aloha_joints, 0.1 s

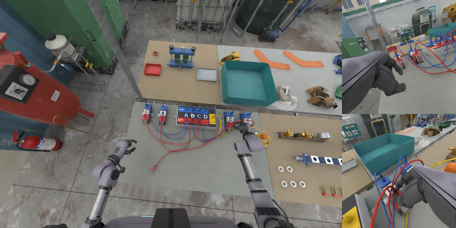R joints -16 28 92 7 -34 93, 446 -456 96, 50 42 -75, 47 -87 -17, 3, tips 14 33 124, 21 58 126, 5 45 63, -12 43 56, -28 40 51. L joints -40 17 123 42 -28 -8, 298 239 115, 23 -40 -89, -96 6 -28, 12, tips 15 -27 125, 22 -65 125, 5 -44 74, -11 -40 66, -27 -38 60. Torso joints 606. Base. Head 0 69. Camera 216 0 893, 36 0 -93, 0 -100 0
[-0.697, 0.298, 2.141, 0.733, -0.495, -0.148, 0.13, 0.015, -0.027, 0.125, 0.022, -0.065, 0.125, 0.005, -0.044, 0.074, -0.011, -0.040, 0.066, -0.027, -0.038, 0.060, -0.272, 0.488, 1.612, 0.119, -0.599, 1.616, 0.03, 0.014, 0.033, 0.124, 0.021, 0.058, 0.126, 0.005, 0.045, 0.063, -0.012, 0.043, 0.056, -0.028, 0.040, 0.051, 0.606, 0.000, 0.000, 0.000, -0.001, 1.201]

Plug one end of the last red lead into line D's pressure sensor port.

[-0.697, 0.298, 2.141, 0.734, -0.494, -0.147, 0.13, 0.015, -0.027, 0.125, 0.022, -0.065, 0.125, 0.005, -0.044, 0.074, -0.011, -0.040, 0.066, -0.027, -0.038, 0.059, -0.267, 0.480, 1.593, 0.116, -0.585, 1.608, 0.00, 0.017, 0.042, 0.122, 0.020, 0.048, 0.122, 0.005, 0.044, 0.063, -0.012, 0.043, 0.056, -0.027, 0.040, 0.051, 0.606, 0.000, 0.000, 0.000, -0.001, 1.201]
